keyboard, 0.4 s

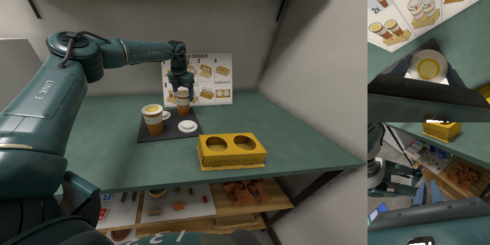R 432 282 9, -71 56 42, 51 1 86, 14. L 0 253 573, 14 96 22, 81 2 -59, 81. Base. Head 24 36. Camera 359, 0 59 81, 100 0 0

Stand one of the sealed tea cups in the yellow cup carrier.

L> r17 s1 x6
